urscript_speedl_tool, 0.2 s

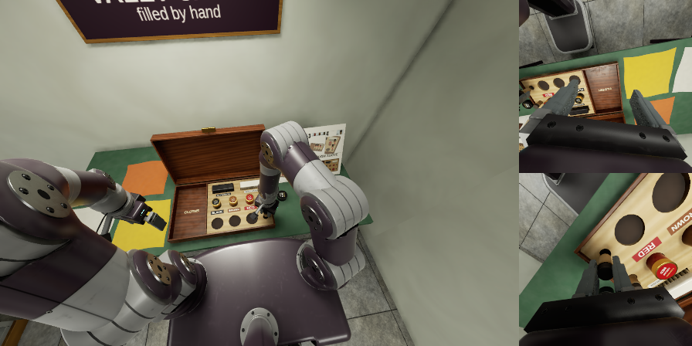R 32 777 318, 0 100 1, -89 -1 45, 27. L -360 546 189, -1 100 1, -98 -1 21, 94. Base. Head -8 55. Camera 1671, 0 82 57, 100 0 0

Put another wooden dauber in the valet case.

speedl(in_tool([0.000, -0.005, 0.024, 0.00, 0.00, 0.00]), a=5) # right
rq_move(192) # right
speedl(in_tool([0.000, 0.000, 0.000, 0.00, 0.00, 0.00]), a=5) # left
rq_move(0) # left
set_base([0.000, 0.000, 0.00])
set_head([0.00, 0.00])
